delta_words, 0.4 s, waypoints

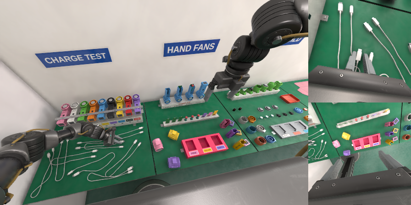R 289 359 344, 0 100 0, 98 0 18, 110. L -252 812 325, 55 83 7, 13 0 -99, 21. Base. Camera 838, 0 76 65, 100 0 0

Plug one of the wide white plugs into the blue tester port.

R right 0 L down 6 tipaway 0 B500500500
